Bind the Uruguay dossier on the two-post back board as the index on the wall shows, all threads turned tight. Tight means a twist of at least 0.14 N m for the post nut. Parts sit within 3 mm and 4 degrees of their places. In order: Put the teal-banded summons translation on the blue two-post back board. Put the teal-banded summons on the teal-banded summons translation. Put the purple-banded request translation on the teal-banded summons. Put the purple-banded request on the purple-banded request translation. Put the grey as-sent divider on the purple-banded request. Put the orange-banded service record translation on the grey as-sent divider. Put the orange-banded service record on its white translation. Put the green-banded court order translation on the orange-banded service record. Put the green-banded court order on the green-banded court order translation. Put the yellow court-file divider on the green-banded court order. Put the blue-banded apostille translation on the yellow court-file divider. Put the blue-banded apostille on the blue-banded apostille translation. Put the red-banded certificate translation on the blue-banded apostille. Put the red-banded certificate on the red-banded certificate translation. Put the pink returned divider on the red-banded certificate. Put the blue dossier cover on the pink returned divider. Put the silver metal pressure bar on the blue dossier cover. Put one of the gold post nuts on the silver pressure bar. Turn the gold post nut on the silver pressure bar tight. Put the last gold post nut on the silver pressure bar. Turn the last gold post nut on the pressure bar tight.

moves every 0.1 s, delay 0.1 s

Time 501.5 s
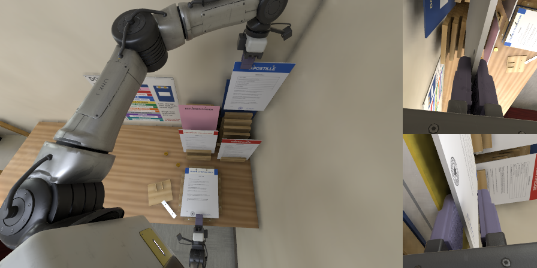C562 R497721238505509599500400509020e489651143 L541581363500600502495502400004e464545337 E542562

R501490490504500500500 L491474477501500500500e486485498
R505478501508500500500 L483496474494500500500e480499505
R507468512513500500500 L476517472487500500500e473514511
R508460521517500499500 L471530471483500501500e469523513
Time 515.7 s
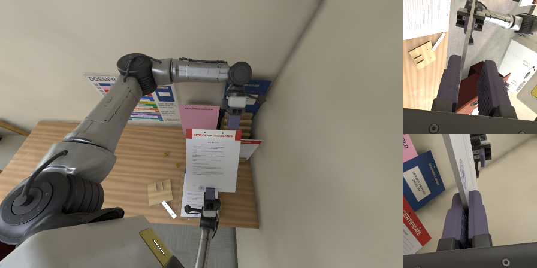C562 R510659266504434575497425434004e492656160 L530610316497573432497432427022e450574343 E542562

R490544474484500501500 L508532512516500499500e507498499
R488547473483500501500 L508538511517500499500
R488548473482500501500 L508539511517500499500
R489548473482500501500 L508540511518500499500
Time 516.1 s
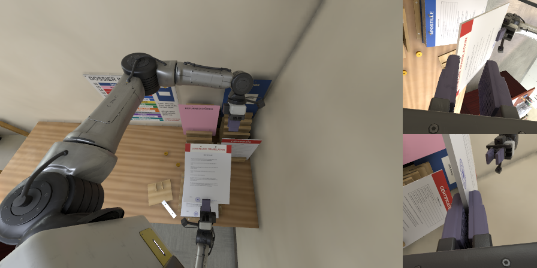C562 R505678255504454589498411454004e490653149 L533624321498587451496451413025e453573343 E542562

R489548472483500501500 L509539511518500499500
R489548472483500501500 L509539511518500499500e512504497
R488547473483500501500 L508539511517500499500
R489544474483500501500 L507538510516500499500
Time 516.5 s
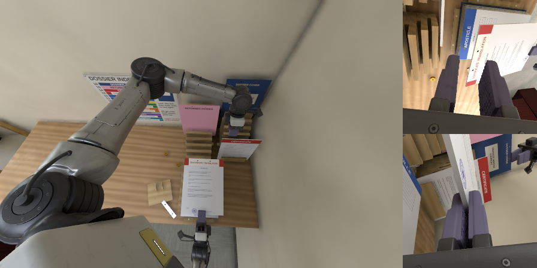C562 R500699243505481598499402481004e488650142 L537641326499597475495475403025e458576342 E542562

R491537478486500500500 L506536508513500499500
R494526484491500500500 L504533505509499500500
R497515492495500500500 L502526502505499500500
R499506497 L501518500
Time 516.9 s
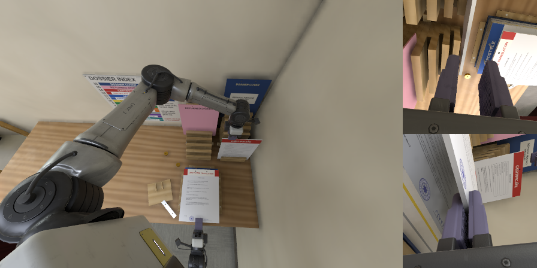C562 R497713234505499600500400499004e487648139 L539656329499600492496492400025e463581340 E542562

L500510500
hold
hold
hold
hold
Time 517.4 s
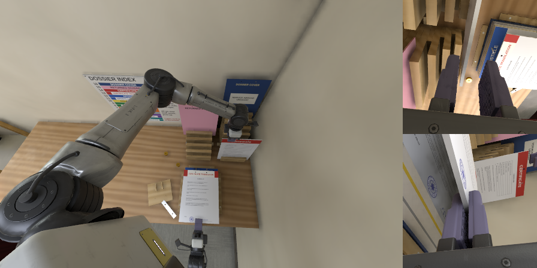C562 R496714234505501600500400501004e487648139 L539660329500600493496493400025e464584339 E542562

R500499503 L500503500
R501500507 L500506500
R501501511 L500512499e503502498
R501501513 L501516499e504504497
R501502512 L500516499e503507497
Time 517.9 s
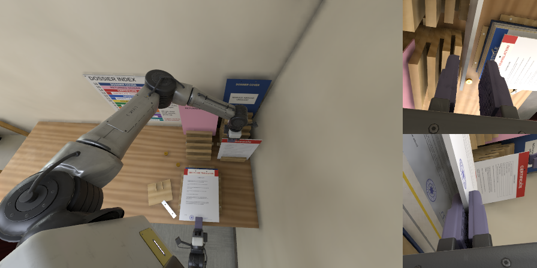C562 R497715236505501600500400501004e488649141 L539663329500600492496492400025e464585338 E542562

R501505508 L499515499500500500475e503510497
R501506504500500500500 L500510499
R501507501499500500500 L501505499
R500506500498500500500
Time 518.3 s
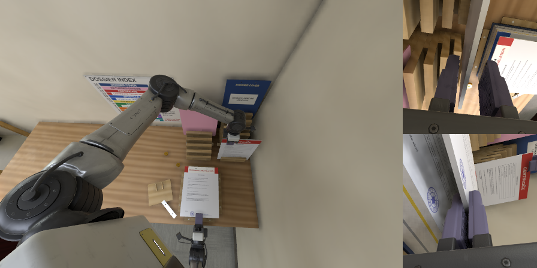C562 R497717240505501600500400501004e489651146 L539669328499600492496492400025e466589337 E542562

R500505500 L500500500
hold
hold
hold
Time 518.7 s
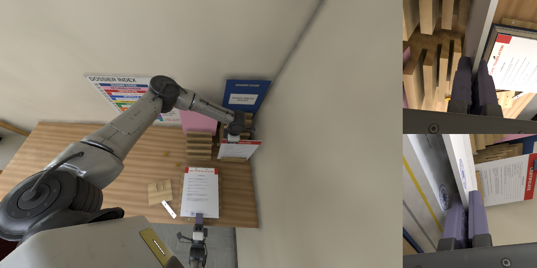C562 R497720240505503600500400503004e489652147 L539670328500600493496492400004e466589337 E542562

hold
hold
R500498500500500500500 L500492500501500500500
R500497500498500500500 L500482499
R500497501498500500500 L500468499502500499500
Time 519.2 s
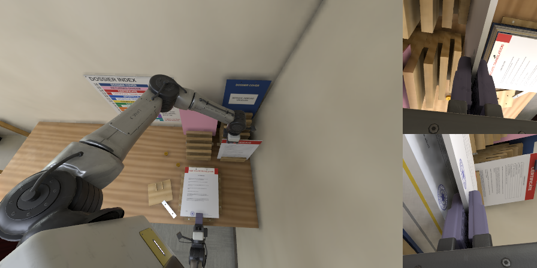C562 R497719240505504600500400504004e489652146 L539668328499600494496494400004e466589337 E542562

R500496501498500500516 L499456499502500499500
L496451498500500500500e488471508
R500498500500500500500 L490454495497500500500e484473508
R500499500500500500500 L480460492491500500500
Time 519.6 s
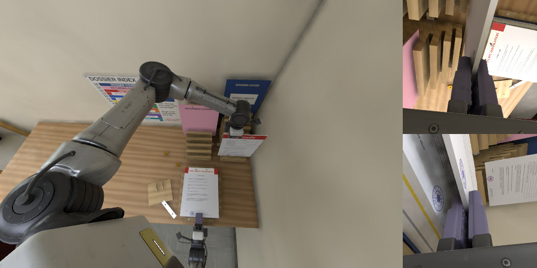C562 R497718240505508600500400508004e488650144 L539652327500600495495495400004e462579340 E542562

R500500499 L471466490486500501500
R499502495499500500500 L466469489483500501500
R500503491 L465470489482500500500
R499502485499500500500 L464471488481500500500
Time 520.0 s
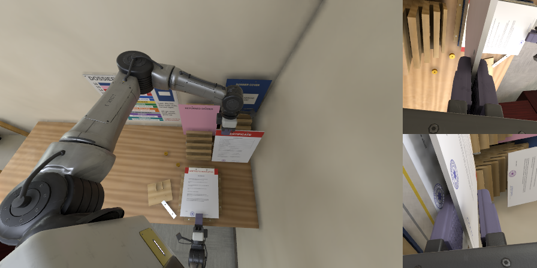C562 R497718239505509599500400509020e488650142 L526634322499597474495474403004e449572343 E542562

R499500483 L464471488481500501500e463497501
R501494487502500500500e503494491 L464471488480500501500e463495500
R504486496506500500500 L464471489481500501500
R506475508511500500500 L465472489482500501500
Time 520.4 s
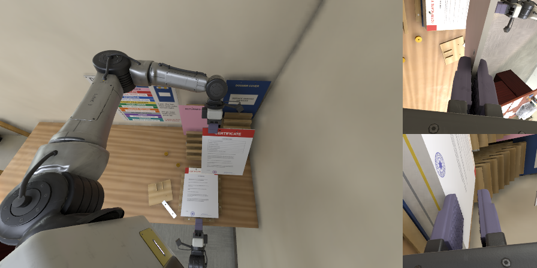C562 R497718233505509600500400509020e488649139 L512624318498587451495451413004e432572344 E542562

R507465516515500500500 L468472490483499500500
R509460523517500499500 L476480493486499500500
R510458524518500499500 L485487495491500501500
R511457524518500499500 L493493497495500501500
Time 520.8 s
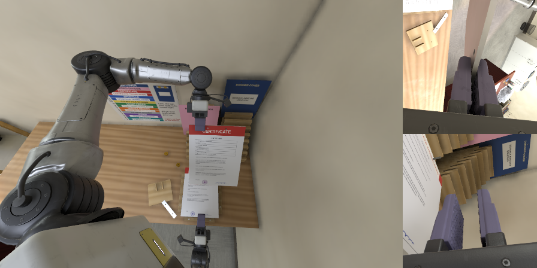C562 R500704239505489599500401489020e489649139 L499613314497574433496432426004e419571343 E542562

R510458524518500499500
R509458524518500499500 L499500501499500499500
R510458524518500499500 L500500501
R510458523519500499500
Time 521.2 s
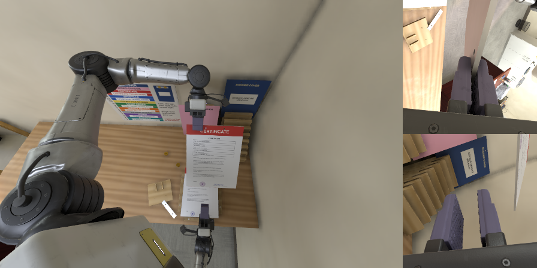C562 R504686250504463593498407463020e491652144 L497611313496571430497430429004e417571342 E542562

R510458523519500499500
R509460522517500499500
R508464520516500500500
R506473514512500500500
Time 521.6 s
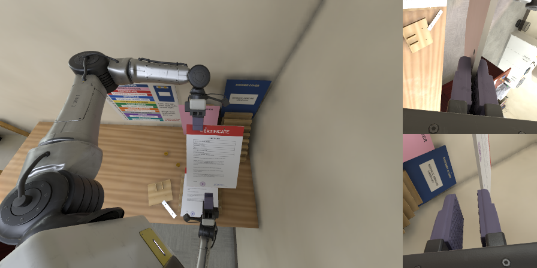C562 R509666261504437577497423437020e493655154 L497611313497571430497430429004e417571342 E542562

R504483509508500500500
R502492504
R501498501
hold
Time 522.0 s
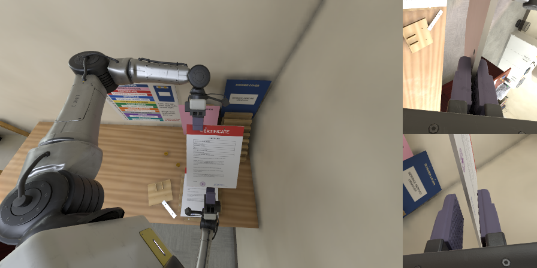C562 R510659264504429571497429429020e494656160 L497611313497571430497430429004e417571342 E542562

hold
R500497503
R500494506
R501490510
R501487513
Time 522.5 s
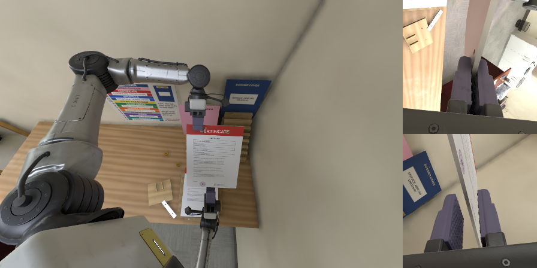C562 R510658265504429571497429429020e493656160 L497611313497571430497430429004e417571342 E542562

R500488512
R500492508
R500496504
hold
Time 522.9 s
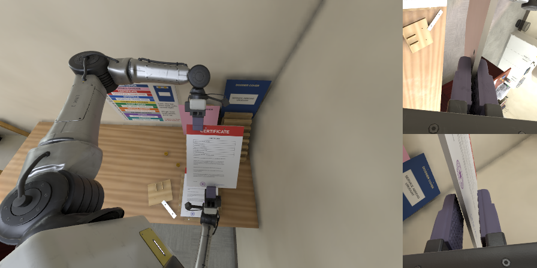C562 R511654270504429571497429429020e493656163 L497611313497571430497430429004e417571342 E542562

hold
R500500500500500500480
hold
hold
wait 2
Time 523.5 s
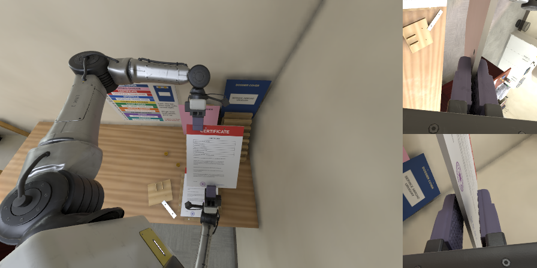C562 R511653270504429571497429429017e493656163 L497611313497571430497430429004e417571342 E542562

hold
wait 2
L500500500500500500518
hold
hold
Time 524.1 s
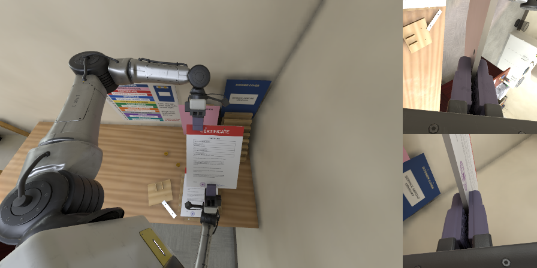C562 R511653270504429571497429430004e493656163 L497611313496571429497429430004e417571342 E542562

R500500500
hold
hold
hold
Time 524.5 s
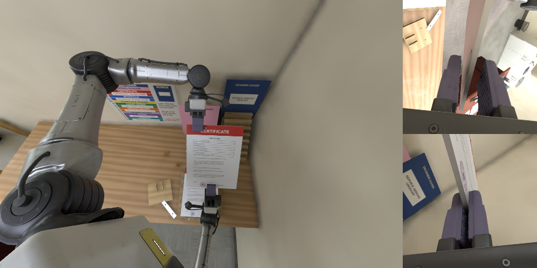C562 R511653270504430571497429430004e493656163 L497611313497571429497429430022e417571342 E542562

R500501498 L500497503
R499505495500500500500 L500494507501500500500
R498514490497500500500 L502493515503500500500
R496523485494500500500 L505495522505500500503
R493533480489500500500 L509501529510500499500
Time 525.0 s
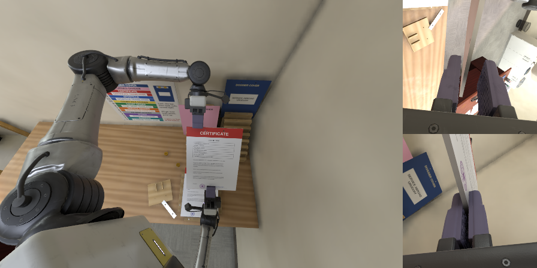C562 R510656268504431573497427431004e493656161 L497609317497572431497431428022e417571342 E542562

R491541476485500500500 L512508534514500499500e513492503
R489547473483500501500 L513512537516500500500
R489548473482500501500 L514514538517500500500
R488547473482500501500 L514515539518500499500
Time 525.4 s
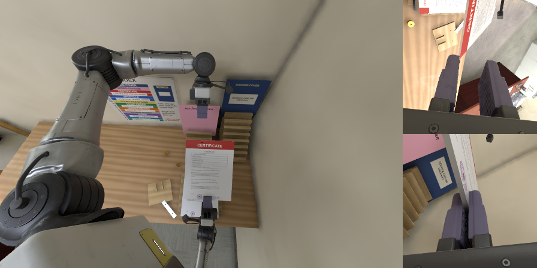C562 R507671259504445584497416445004e491654151 L501611329497581442496442419025e422568343 E542562

R489547472483500501500 L514515539518500499500
R489548472483500501500 L514514539519500499500
R489548473482500500500 L515514538518500499500e516496501
R489546473483500500500 L514515536517500499500e515497501
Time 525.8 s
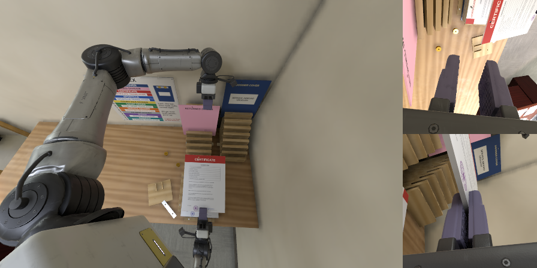C562 R502695246505474596499404474004e489651143 L508618347498595468496468405025e429568344 E542562

R490542475485500501500 L512517532515500499500e514500501
R493532481488500501500 L508520522511500499500
R495520488493500500500 L505522513507500500500
R498510494497500500500 L502519506504500500500
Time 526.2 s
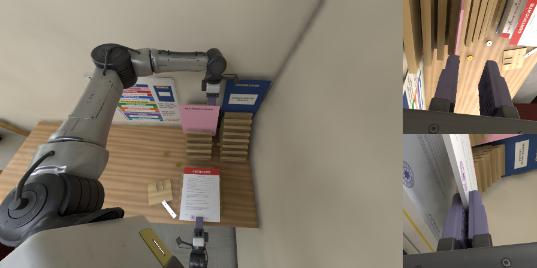C562 R497713235505497600500400497004e488649140 L513625360500599488495488401025e435568344 E542562

L501513501
L500506499
hold
hold
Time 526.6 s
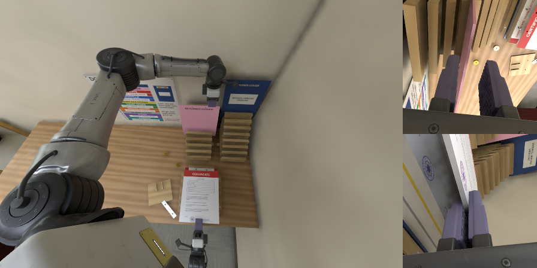C562 R497715234505501600500400501004e488649140 L513631362500600491495491400025e436570344 E542562

hold
R500499503 L500503500
R500500506 L500507500
R500500510 L500512499
R501501512 L500515498
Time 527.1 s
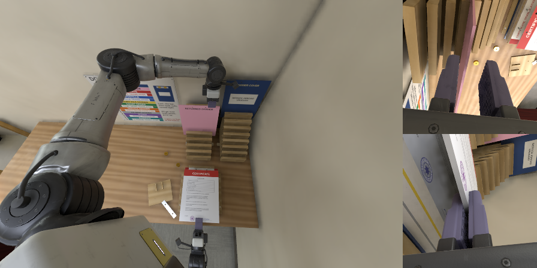C562 R497715235505501600500400501004e488649141 L513632362500600491495491400025e436571344 E542562

R500502511 L500516499
R500503509 L500514499500500500475
R500505506499500500500 L500510499
R500506502498500500500 L500505500
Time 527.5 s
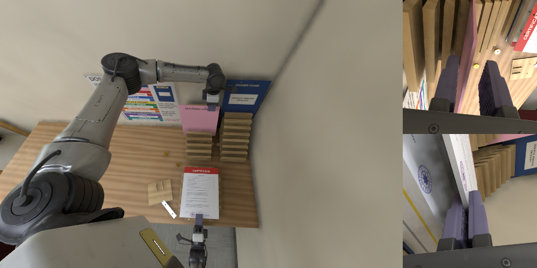C562 R497716240505500600500400500004e489651144 L513639361500600491495491400025e437574344 E542562

R500505500498500500500 L500502500
R500504500498500500500
hold
hold
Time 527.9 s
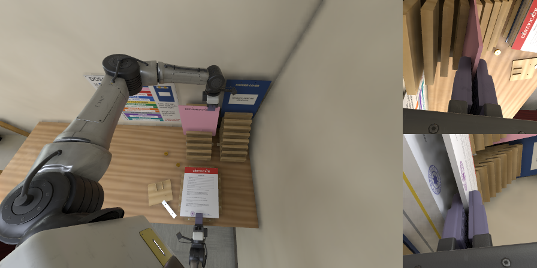C562 R497719240505504600500400504004e489651145 L513640361500600491495491400003e437575344 E542562

hold
R500498500500500500500 L500492500501500500500
R500497500499500500516 L500482499502500500500
R500496501499500500500 L500468498503500500500e495482501
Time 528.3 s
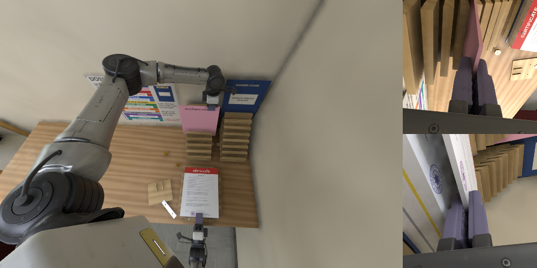C562 R497719240505506600500400506004e489651145 L513639361500600492495492400003e436574344 E542562

R500496501499500500500 L500457496e494478501
R500497501 L502455492e497480500
R500498500500500500500 L504461486498500500500e500484500
R500500499 L508474476492500500500e506491500
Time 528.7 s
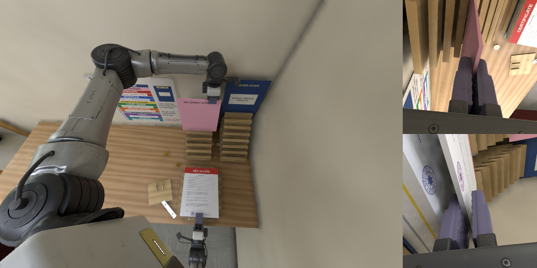C562 R497718240505508600500400508013e488650143 L513623359500600495495495400003e434567344 E542562

R500501497499500500500 L511485467486500501500e510498500
R500502493 L512493462483500501500e511503500
R500502489498500500500 L514496460482501501500
R500502485 L514497459481501501500
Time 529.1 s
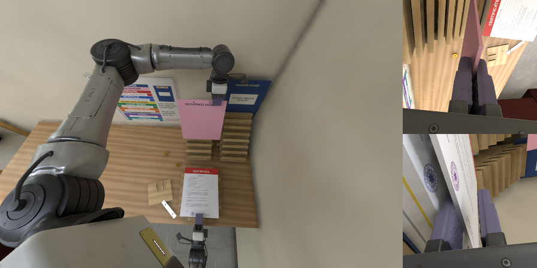C562 R497717239505509599500400509020e488650142 L518615346499597477496477403003e437565344 E542562

R500499484500500500500 L514496459481500501500
R501492489504500500500 L513496460481500501500
R503483498507500500500 L513496460481500501500
R506473510511500500500 L514496462482500501500e514511498
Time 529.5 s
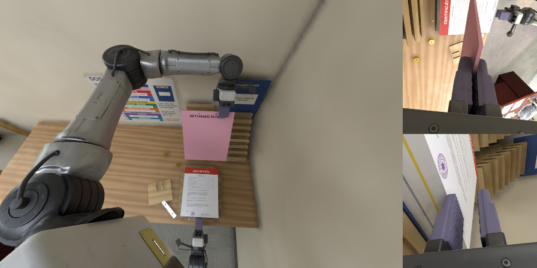C562 R497716233505508600500400508020e488648138 L523613328498587451496451413003e443569344 E542562

R508465518515500499500e503503504 L513496465483500501500e513509498
R509461524518500499500e503507505 L509496474487500501500
R510460524518500499500 L505498483492500501500
R510458524518500499500 L503497492496500500500
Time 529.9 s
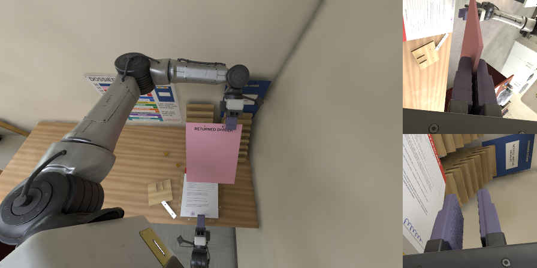C562 R500703240505487599499401487020e489649139 L528612314497573432497432427003e448574343 E542562

R510459524518500499500
R509459524518500499500
R509459523518500499500
R510460522518500500500
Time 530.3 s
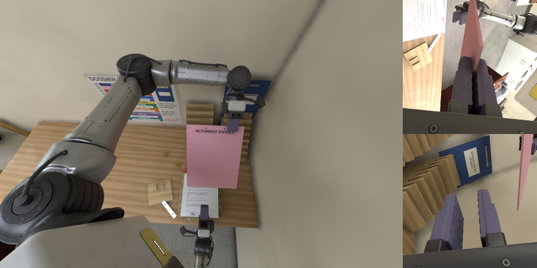C562 R504685250504462592498408462020e491652144 L529611311497571430496429429003e449574343 E542562

R510460522518500500500
R509462521517500499500
R508465520516500499500
R506474514512500499500 L500500500
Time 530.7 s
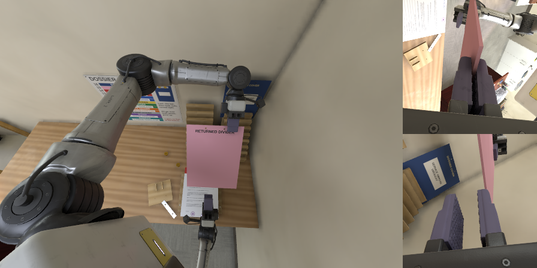C562 R508669258504441581497419441020e493655154 L529611312497571430497430429003e449574343 E542562

R504484509507500500500
R502492504503500500500
hold
hold
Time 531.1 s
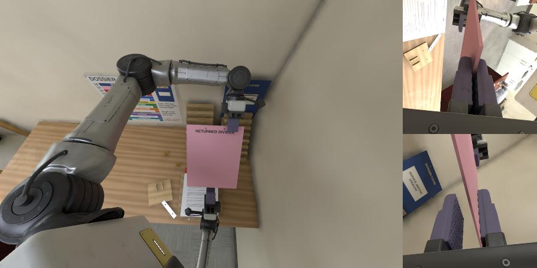C562 R510659264503430571497429430020e494656159 L529611312497571430496430429003e449574343 E542562

hold
R500498502
R500494506
R501490511
R501487513
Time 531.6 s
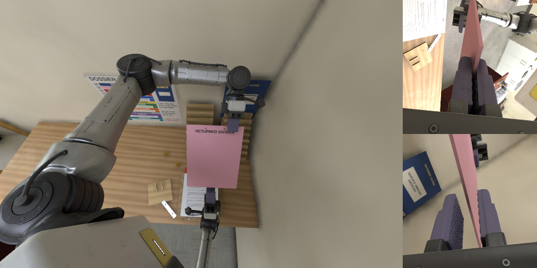C562 R510658265503429571497429430020e494656160 L529611311497571430497430429003e449574343 E542562

R501488511
R500492508
hold
hold
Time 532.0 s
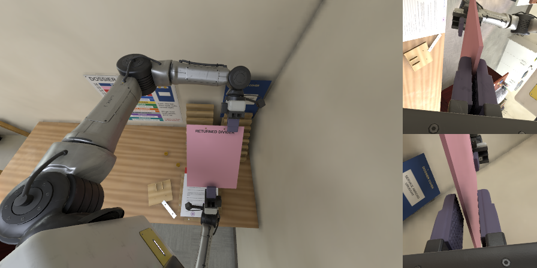C562 R511653270503429571497429430020e493656163 L529611311497571430496430429003e449574343 E542562

R500500500500500500480
hold
hold
hold
hold
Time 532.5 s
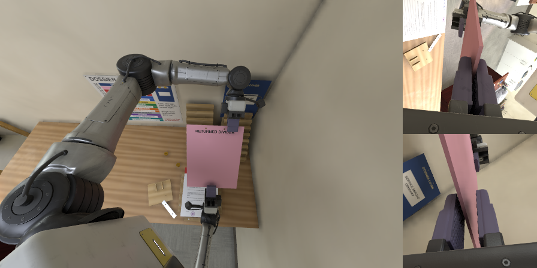C562 R511653270503429571497429430013e493656163 L529611312497571430496430429003e449574343 E542562

hold
L500500500500500500519
hold
hold
hold
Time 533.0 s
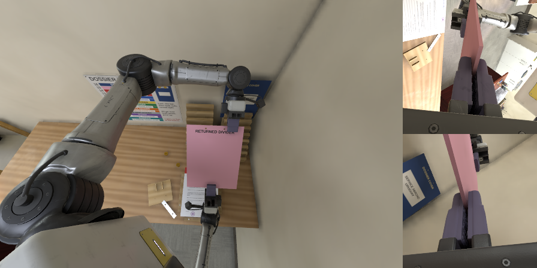C562 R511653270503429571497429430002e493657163 L529611311497571429497429429003e449574343 E542562

hold
hold
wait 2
R500500500 L500499501
R500501498 L500497503
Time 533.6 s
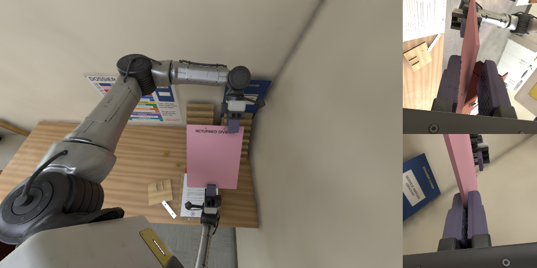C562 R511653270503430571497429430002e493656163 L529611311497571429497429429022e449574343 E542562

R499505496500500500500 L500494508501500500500
R498513491497500500500 L502490516503500500500
R495523485493500501500 L504488525506500500540
R493534479489500501500 L506490532511500499540
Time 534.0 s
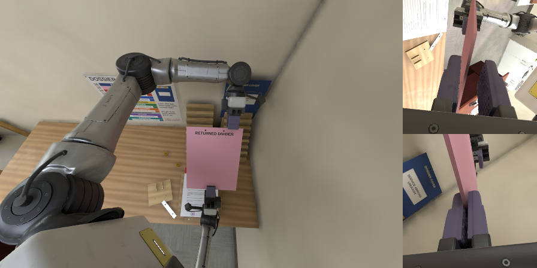C562 R510656268503431572497427431002e493656161 L529608315497572431497431428022e449573343 E542562

R490542475485500500500 L507494538515500499540
R489546474483500500500 L508495541517500500540e510481498
R489548473482500501500 L509495542518500500540e511481497
R489548473482500501500e496493479 L509495543518500499537e511484497
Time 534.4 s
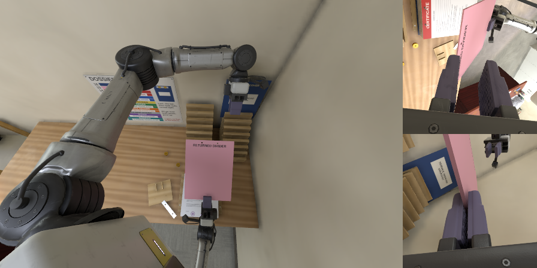C562 R507671259504445584497416445002e491654151 L532605329498582443496443418024e453566343 E542562

R488548472482500501500e497491483 L509496543518500499500e512486497
R489547472483500501500 L509495543519500499500
R489548473483500501500 L508496543519500499500
R489546473483500501500 L509495544519500499500
